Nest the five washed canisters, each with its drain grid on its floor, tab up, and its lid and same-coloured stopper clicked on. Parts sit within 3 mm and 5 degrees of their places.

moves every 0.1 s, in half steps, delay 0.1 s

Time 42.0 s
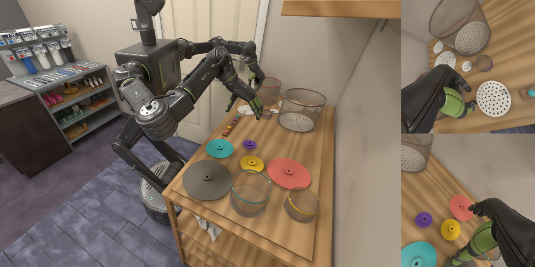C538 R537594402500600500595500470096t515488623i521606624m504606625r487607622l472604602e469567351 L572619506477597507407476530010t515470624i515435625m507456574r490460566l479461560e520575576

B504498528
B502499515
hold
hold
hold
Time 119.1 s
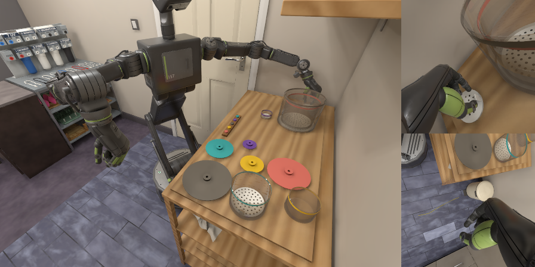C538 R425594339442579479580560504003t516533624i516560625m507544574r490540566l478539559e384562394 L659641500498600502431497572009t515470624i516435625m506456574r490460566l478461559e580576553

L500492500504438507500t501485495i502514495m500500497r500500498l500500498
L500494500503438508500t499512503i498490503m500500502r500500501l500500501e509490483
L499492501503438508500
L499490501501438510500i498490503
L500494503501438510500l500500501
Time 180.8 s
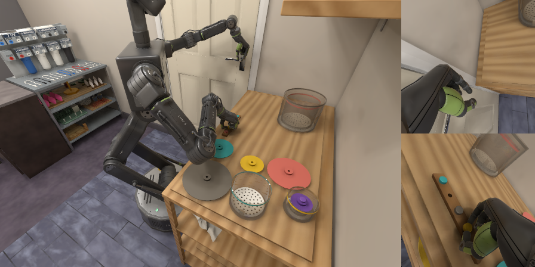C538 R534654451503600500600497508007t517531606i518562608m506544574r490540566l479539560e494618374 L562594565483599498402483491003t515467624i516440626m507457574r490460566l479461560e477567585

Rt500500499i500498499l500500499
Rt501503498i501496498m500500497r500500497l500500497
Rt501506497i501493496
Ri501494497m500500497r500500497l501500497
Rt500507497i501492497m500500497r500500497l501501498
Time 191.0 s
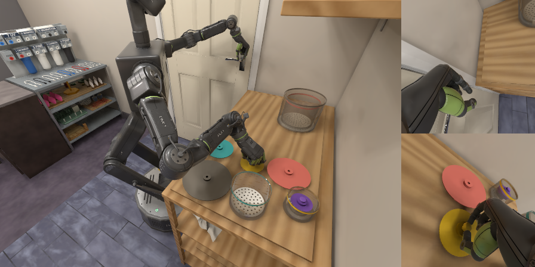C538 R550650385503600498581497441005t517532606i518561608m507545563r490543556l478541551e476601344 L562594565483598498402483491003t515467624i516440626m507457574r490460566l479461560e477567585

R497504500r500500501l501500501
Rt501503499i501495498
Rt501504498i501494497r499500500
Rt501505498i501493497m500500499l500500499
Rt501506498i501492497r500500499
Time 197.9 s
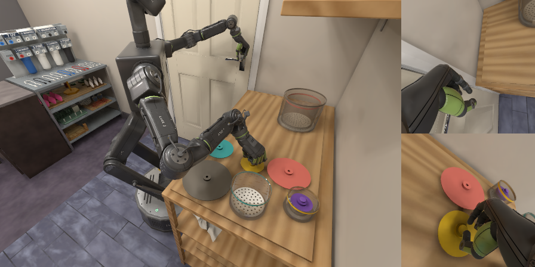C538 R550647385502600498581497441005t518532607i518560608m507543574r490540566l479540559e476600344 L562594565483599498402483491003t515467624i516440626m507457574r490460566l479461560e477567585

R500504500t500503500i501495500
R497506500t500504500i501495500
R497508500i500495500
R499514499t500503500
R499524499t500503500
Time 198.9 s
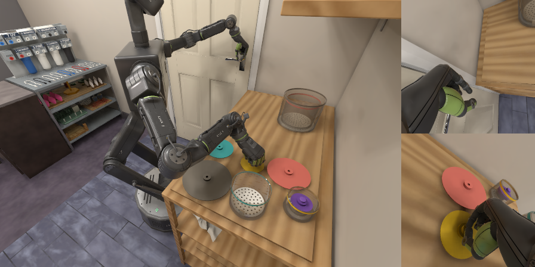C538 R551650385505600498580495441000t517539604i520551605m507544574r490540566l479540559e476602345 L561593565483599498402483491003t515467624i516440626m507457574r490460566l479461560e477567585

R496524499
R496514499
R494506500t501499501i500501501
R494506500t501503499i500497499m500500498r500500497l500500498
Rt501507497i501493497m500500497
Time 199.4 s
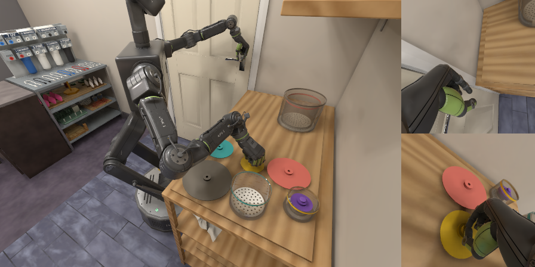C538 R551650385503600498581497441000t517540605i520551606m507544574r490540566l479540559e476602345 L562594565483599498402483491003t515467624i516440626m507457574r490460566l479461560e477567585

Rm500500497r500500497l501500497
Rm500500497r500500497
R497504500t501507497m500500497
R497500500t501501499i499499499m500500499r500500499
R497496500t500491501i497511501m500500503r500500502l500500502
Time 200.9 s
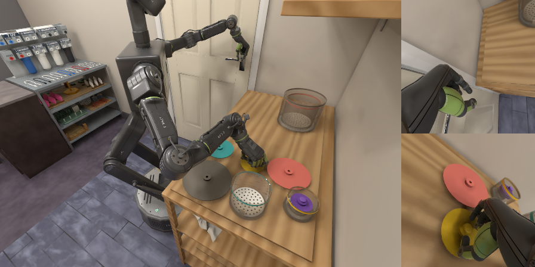C538 R551652385502600498581497441021t517522607i517572608m507544574r490540566l479539559e476603345 L562594565483599498402483491003t515467624i516440626m507457574r490460566l479461560e477567585

R499508499
R499502499
Rt500501500
hold
Rt501505500i501495500
hold
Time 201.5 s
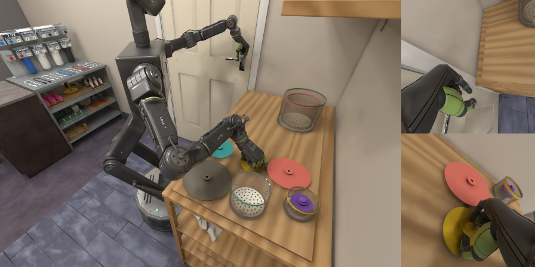C538 R551654385502600498581497441020t516522606i517572608m507544574r490540566l479539559e476603345 L562594565483599498402483491003t515467624i516440626m507457574r490460566l479461560e477567585

Rt500502500i500495500
Rt500499500i500495500
Rt500503499i500496498r500500499
Rt501509498i501493497m500500497r500500497l500500498
Rt501513496i502490495
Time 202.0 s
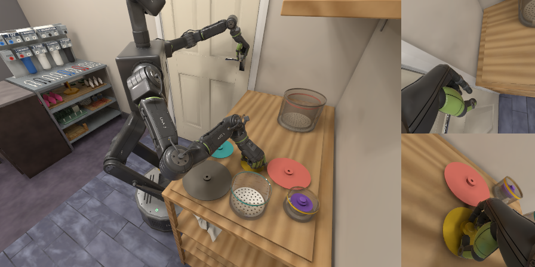C538 R551654385502600498581497441016t517524606i517566607m507544574r490540565l479539559e476603345 L562594565483598498402483491003t515467624i516440626m507457574r490460566l479461560e477567585

Rm500500497r500500497l501500497
Rt501513496i502487495m500500497r500500497
Rm500500497l501501498
Rt502512496m500500497r500500497l500500498
R499496499
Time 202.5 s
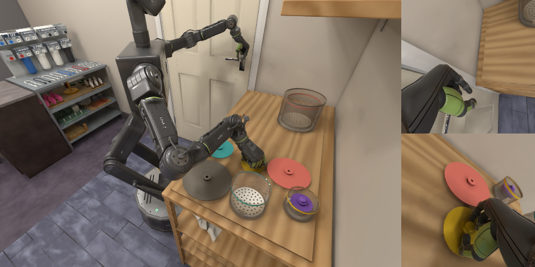C538 R551654385502600498581497441015t516526606i517567608m507544568r491540561l479540555e476603345 L562594565483599498402483491003t515467624i516440626m507457574r490460566l479461560e477567585

R500472494m500500497r500500497l500500498
R506444489t501510496i502489495m500500497l500501498
R516426470t501506498i502492497m500500497r499501498l500501498e506462483
R526426449t501505498i501494497m500501498l500501498e503450477
R537438429499500499500m500501498e496456479
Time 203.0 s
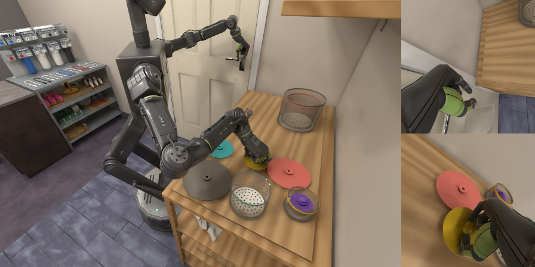C538 R553642380502600498581497441015t517525607i518567608m507544564r490541557l479540552e476599343 L562594565483599498402483491003t515467624i516440626m507457574r490460566l479461560e477567585

R544454420r500501499l500501499
R548468413t500505498
R548476410
R548484410i501493497r500502499
R550484408t500507497i501491497
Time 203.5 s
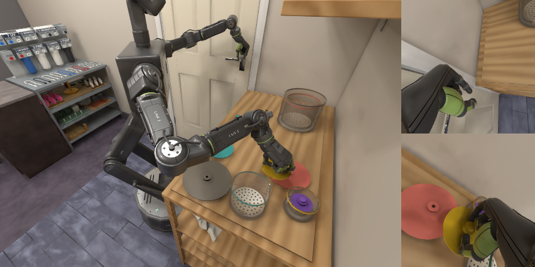C538 R565633358502600498581497441015t517525607i517567608m507545562r490542556l478542551e475590339 L562594565483599498402483491003t515467624i516440626m507457574r490460566l479461560e477567585

R548486410t501508497i502490496
R547488414t501509496i502489495
R541490425497500497500t501511496i502488495
R531490444t501512495i503487494
R517492469
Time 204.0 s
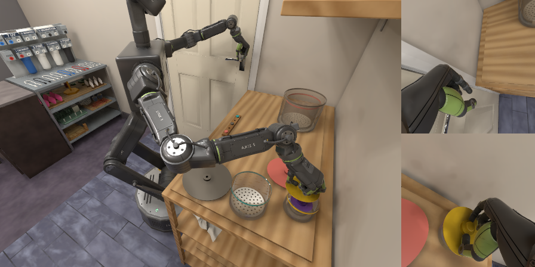C538 R577630335502600498581497441015t517526607i517567608m507545562r490543556l478542551e479589341 L562594565483599498402483491003t515467624i516440626m507457574r490460566l479461560e477567585

Ri502487494
Rt501510496i501488495
hold
R497500500t501507497i501491496
R494516497t501504498i501493497
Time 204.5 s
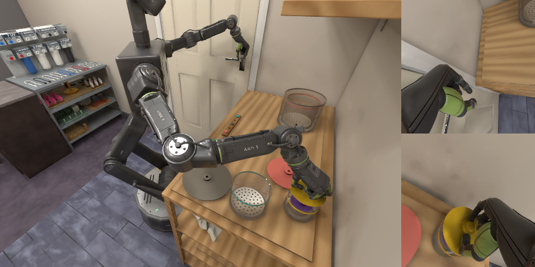C538 R579630333503600497581496441015t516526607i518567608m507545562r490543556l478542551e481589342 L562594565483599498402483491003t515467624i516440626m507457574r490460566l479461560e477567585

R492530494
R492530497
R494524500
R497518500
R499514501
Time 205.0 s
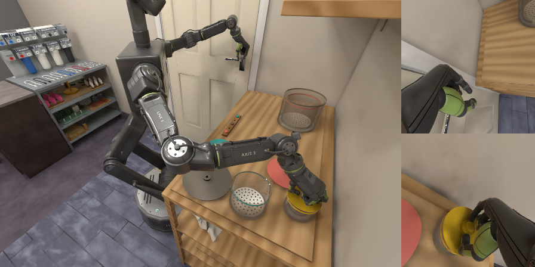C538 R578637332503600497581496441015t517526607i518567608m507545562r490543556l478542551e480591342 L562594565483599498402483491003t515467624i516440626m507457574r490460566l479461560e477567585

R499506501
Rt500505498
Rt500506498i501491496
Rt500508498i501490496
R497504500t501510497i502488495
R497514500t501511496i502487494
R497528500
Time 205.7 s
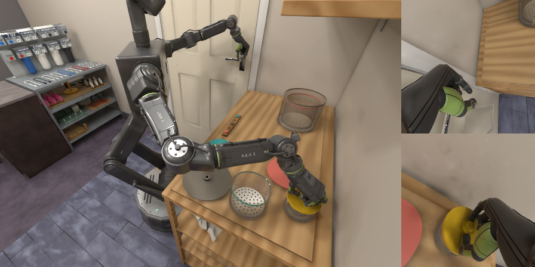C538 R578638332503600497581496441015t516526606i517567608m507545562r490543556l478542551e480592342 L562594565483599498402483491003t515467624i516440626m507457574r490460566l479461560e477567585

R496538501
R496548501
R497548500
R499546499501498504500
R499536499e500502500
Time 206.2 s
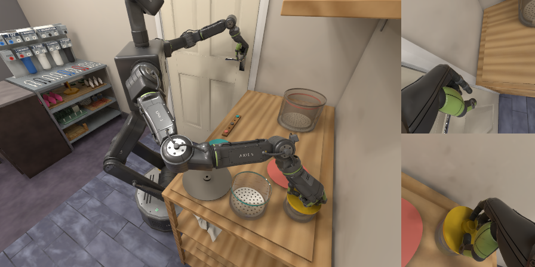C538 R578638332505600497580495441015t516527604i517568607m507545562r490543556l478542551e480593343 L561594566483599498402483491003t515467624i516440626m507457574r490460566l479461560e477567585

R499524499
R499514499
R497504500
R497502500
hold
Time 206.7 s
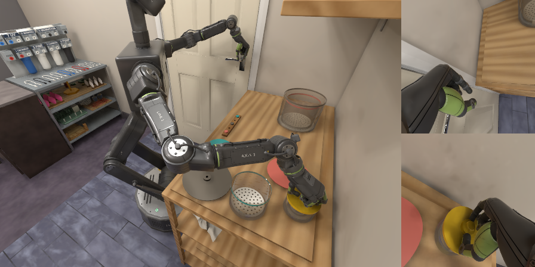C538 R578638332503600498581497441015t516526605i517568607m507545562r490543556l478542551e480591342 L562594565483598498402483491003t515467624i516440626m507457574r490460566l479461560e477567585

hold
R497488500
R497476500
R499480499t502510496i502488495
R497496500t502509497i502490496
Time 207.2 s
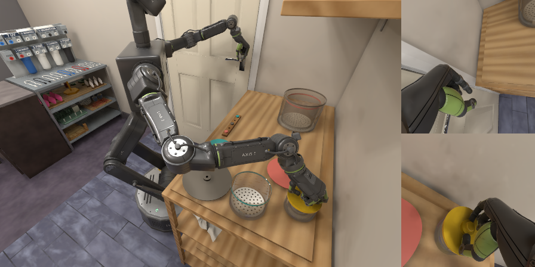C538 R578636332503600498581497441015t516526606i517567608m507545562r490543556l478542551e480591342 L562594565483598498402483491003t515467624i516440626m507457574r490460566l479461560e477567585

Rt501505498i501493498
hold
Rt500506498i501492497
Rt500505498i501493497
hold
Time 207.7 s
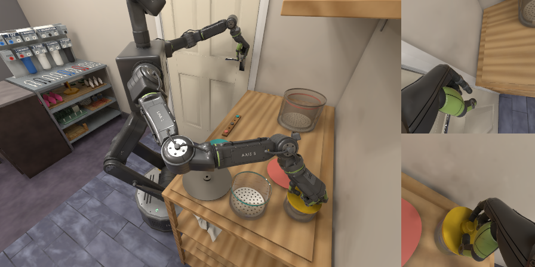C538 R578636332503600498581497441015t517526607i517567608m507545562r490543556l478542551e480591341 L562594565483599498402483491003t515467624i516440626m507457574r490460566l479461560e477567585

B500500494
B500500484
B500500472
B500500461
Rt501507497i502492496 B500499450
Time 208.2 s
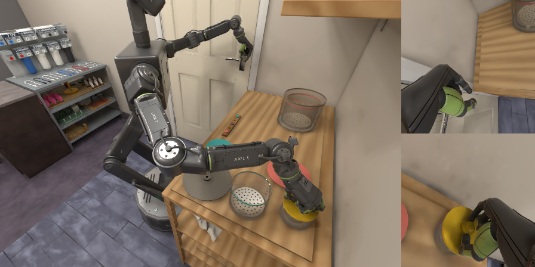C538 R570636324503600498577496437015t517526607i517567608m507545562r490543556l478542551e474591339 L567594557483599499402483497003t515467624i516440626m507457574r490460566l479461560e482567583

Rt501508497i502490496 B500499441
Rt501510496i502489495 B500500434
Rt501511495i502488494 B499500429
Rt501512495i502487494 B499499424
B500499422
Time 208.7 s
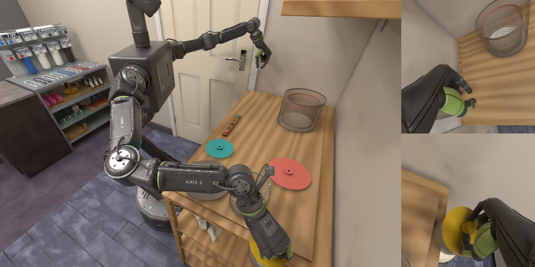C538 R533636294502600497560497420015t517526607i517567608m507545562r490543556l478542551e446591332 L586594521483598503404483520003t515467624i516440626m507457574r490460566l479461560e508567568

B500500421
B500500422
B500499425
B500499430
B499499435
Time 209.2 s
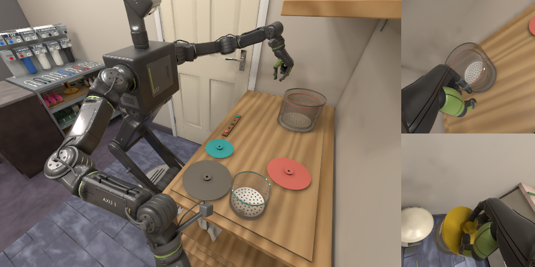C538 R481636271501600497535496406015t516526607i517567608m507545562r490543556l478542551e408591333 L596594474485598508413483547003t515467624i516440626m507457574r490460566l479461560e535567541

B499500443
B500500452
B500500463
B500500474
B500500486
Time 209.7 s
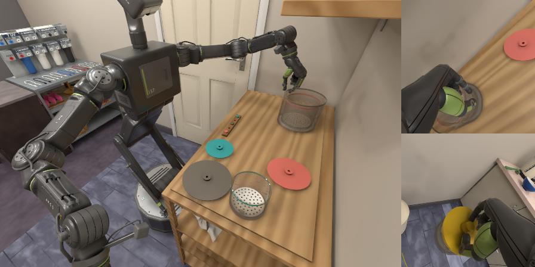C538 R445636265501600497518497402015t516526607i517567608m507545562r490543556l478542551e382591340 L595594443487598511423483562003t515467624i516440626m507457574r490460566l479461560e548567518

hold
hold
hold
hold
hold
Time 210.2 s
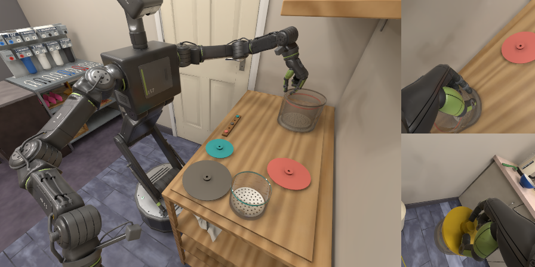C538 R442636265500600497516497401015t516526607i517567608m507545562r490543556l478542551e379591341 L595594441487599511424483563003t515467624i516440626m507457574r490460566l479461560e549567515

hold
R517488517
R535480533
R555472547
R565468557
R570466562
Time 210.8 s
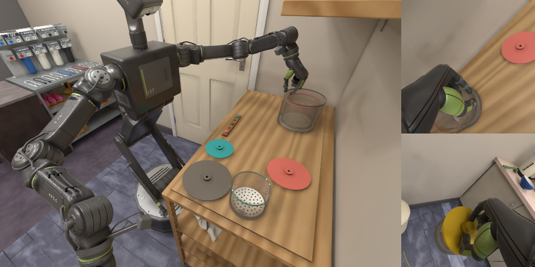C538 R449633270500600496516496401015t516526607i517567608m507545562r490543556l478542551e381591340 L595594441487599511424483563003t515467624i516440626m507457574r490460566l479461560e549567515

R569466561
R569466561
R570466562
R570466560
R570466560e564498496
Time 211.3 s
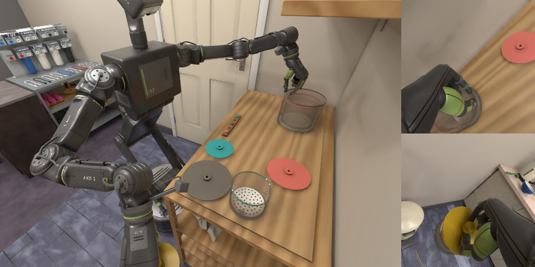C538 R468625286501600496516496401015t516526607i517567608m507545562r490543556l478542551e393594339 L595594441487598511424483563003t515467624i516440626m507457574r490460566l479461560e549567515

R569466561
R569466561
R569466561
R569466561
R569466561
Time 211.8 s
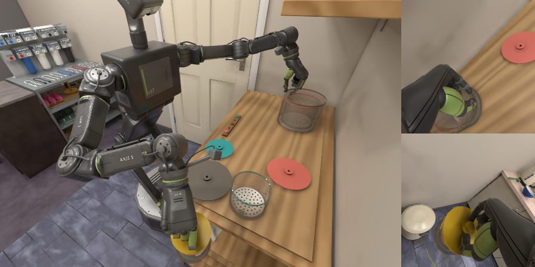C538 R487617302501600496516496401015t516526607i517567608m507545562r490543556l478542551e411594339 L595594441487598511424483563003t515467624i516440626m507457574r490460566l479461560e549567515

R569466561
R568468560
R568468560
R568468560e576474526
R568468560
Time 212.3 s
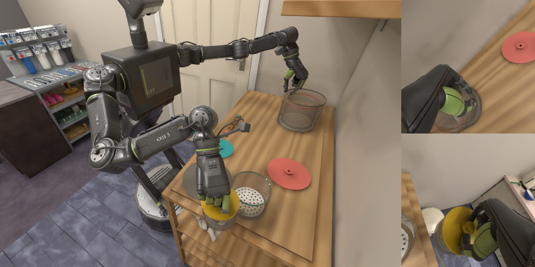C538 R507609317500600497515497401015t516526607i517567608m507545562r490543556l478542551e432592344 L595594441487598511424483563003t515467624i516440626m507457574r490460566l479461560e549567515

R568470560
R569476561
R570488562e566468541
R566502558e555468538
R547520541e537488531
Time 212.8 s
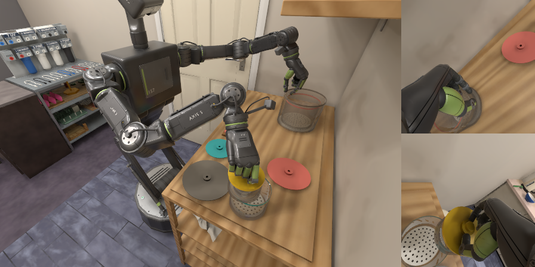C538 R527604333500600497516497401015t516526607i517567608m507545562r490543556l478542551e451584353 L595594441487598511424483563003t515467624i516440626m507457574r490460566l479461560e549567515

R524532524
R506524509
hold
hold
R497496500
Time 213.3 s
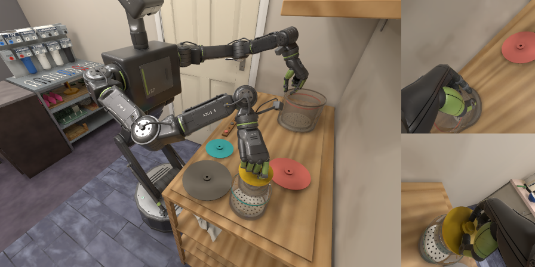C538 R534609339500600497516496401015t516526607i517567608m507545562r490543556l478542551e456584358 L595594441487598511424483563003t515467624i516440626m507457574r490460566l479461560e549567515

hold
hold
hold
hold
R494514503
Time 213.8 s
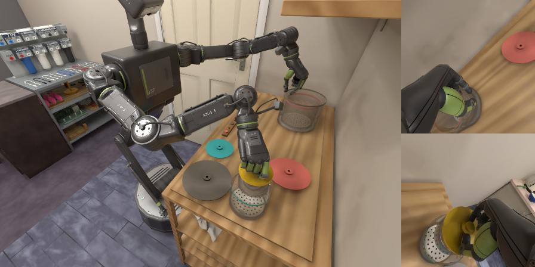C538 R534609339501600497516496401015t516526607i517567608m507545562r490543556l478542551e457584358 L595594441487599511424483563003t515467624i516440626m507457574r490460566l479461560e549567515

R491532506t501512494i502488495
R493548504
R496556501
R497560500
R496556501
